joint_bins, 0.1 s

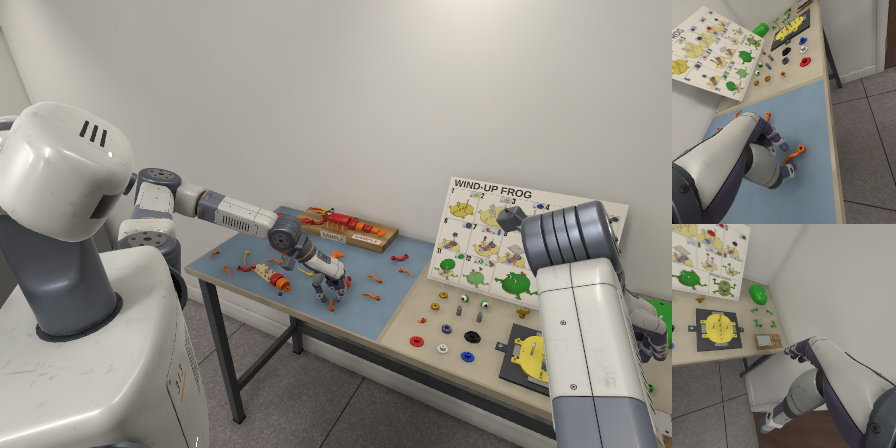R joints 93 31 -67 91 -118 94 -128, 633 -129 289, 0 0 -100, 100 0 0, 96, tips 15 -12 123, 21 106 124, 4 106 125, -13 107 122, -28 104 102. L joints 78 96 -99 120 73 -34 12, 428 403 22, 0 0 -100, -95 32 0, 10, tips 15 -29 124, 15 -64 125, 6 -43 74, -10 -40 66, -21 -39 60. Torso joints 602. Base. Camera 228 -386 685, 24 85 -48, 96 -29 -3

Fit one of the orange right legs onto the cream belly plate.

128 128 128 128 128 128 128 255 128 128 128 128 128 128 128 128 128 128 128 128 128 128 128 128 128 128 128 128 128 128 26 128 128 128 128 128 128 128 128 128 128 128 128 128 128 128 128 128 128 128
